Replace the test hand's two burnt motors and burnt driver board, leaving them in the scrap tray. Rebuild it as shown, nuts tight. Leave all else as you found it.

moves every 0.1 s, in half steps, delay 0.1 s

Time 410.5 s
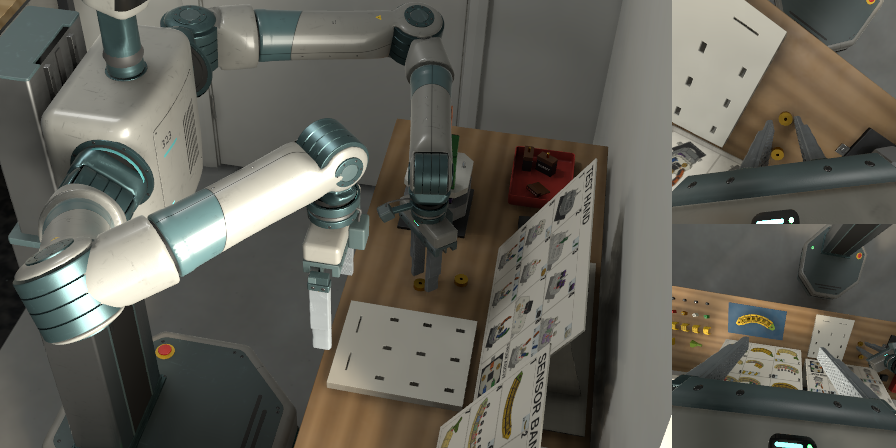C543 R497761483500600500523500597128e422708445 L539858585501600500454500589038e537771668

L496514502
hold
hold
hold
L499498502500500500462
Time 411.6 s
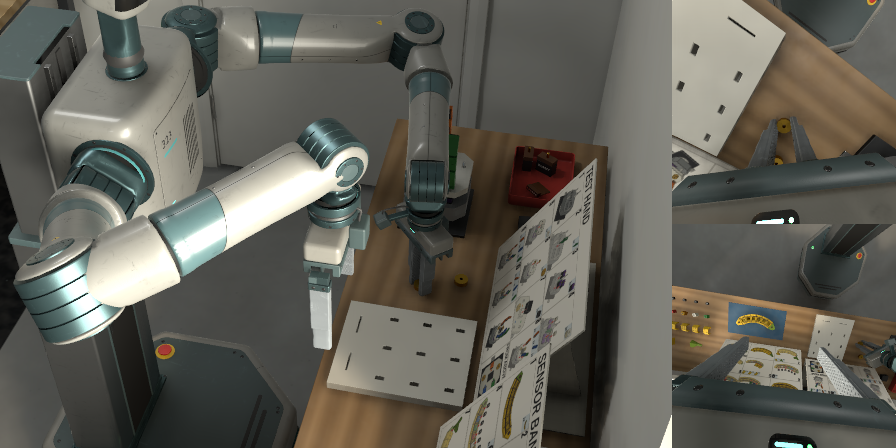C543 R497761483500600500523500597128e422708445 L539859585500600500454500589024e537772668

L509400521
L522386539e496430541
Re504496501 L537386555e490430555
L557400569e487442562
L573418578e483454567
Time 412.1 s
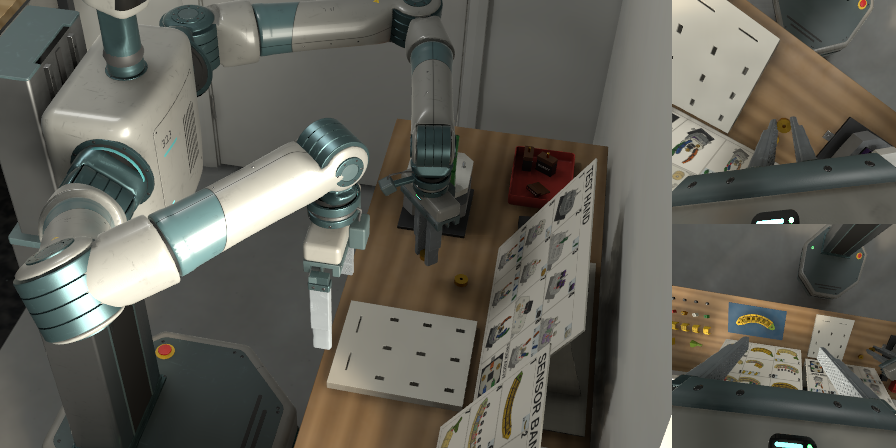C543 R497761483500600500523500597128e422708445 L543839591500600500454500589024e536759677

L588436582
L597450587
L596464594500498500500
L591472603
L573482612
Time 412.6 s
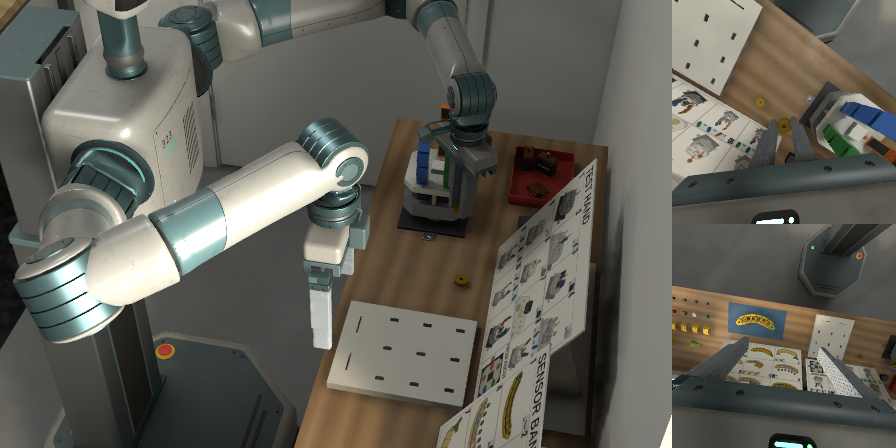C543 R497761483500600500523500597128e422708445 L562827609499600500454500589024e532754691

L548490619e469500574
L519498626e460496584
L489502627e450498596
L471506612e449508591
L466508587e456512573
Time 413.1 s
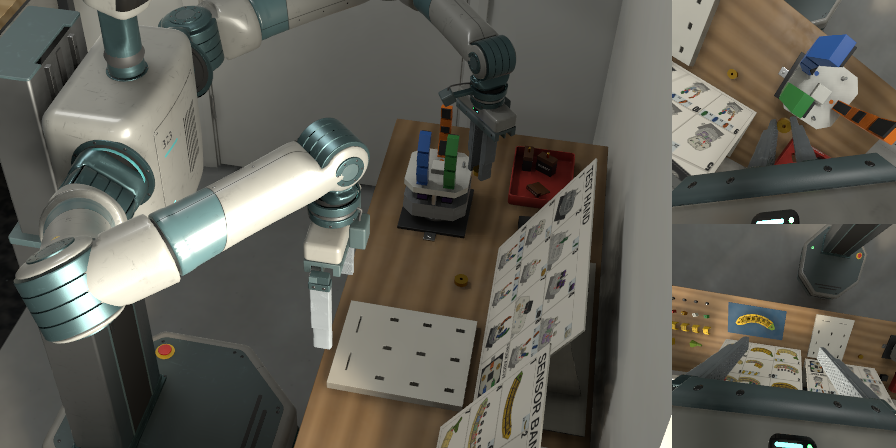C543 R497761483500600500523500597128e422708445 L568826634500600499454501589024e522754710

L472510555e472508542
L484506528e487502518
Le497500503
hold
hold
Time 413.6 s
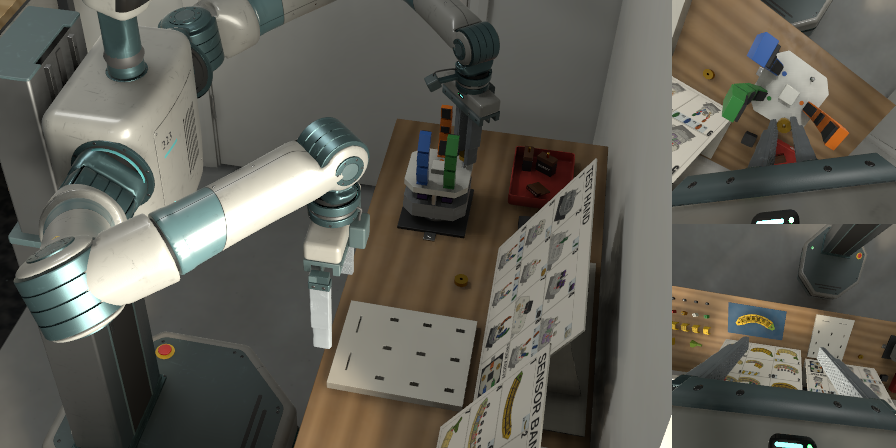C543 R497760483500600500523500597128e422708445 L564828644500600500454500589024e518755716

hold
L496502502
L494506500
L494508500
L496510499
L497512500
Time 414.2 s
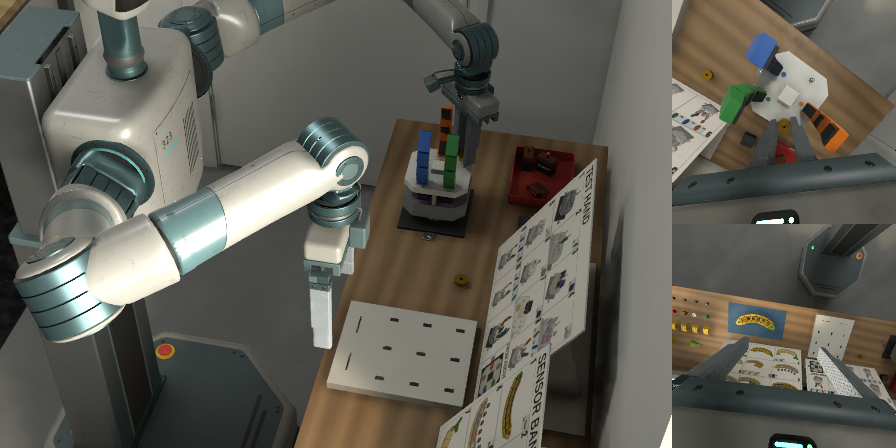C543 R497761483500600500523500597128e422708445 L564829644500600500454500589024e518756716

L497514500
L497514500
L499512502
hold
hold
